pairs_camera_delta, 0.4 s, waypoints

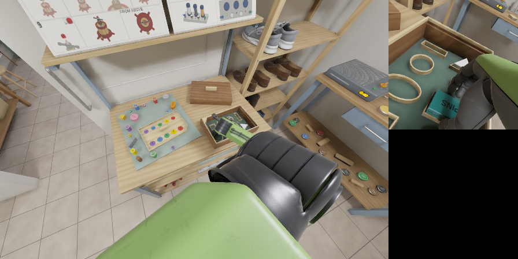R 209 13 787, -7 38 92, 91 -36 22, 45, tips 15 17 125, 24 77 126, 7 77 125, -10 40 65. Base. Camera 1573, 0 -53 -85

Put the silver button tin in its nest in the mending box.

position x=-15 y=-40 z=-45 rotation rx=+1.9 ry=+0.5 rz=-5.1 thumb thumb_x=+0 thumb_y=+0 thumb_z=+0 index index_x=+0 index_y=+0 index_z=+0 middle middle_x=+0 middle_y=+0 middle_z=+1 ring ring_x=+0 ring_y=+0 ring_z=+0
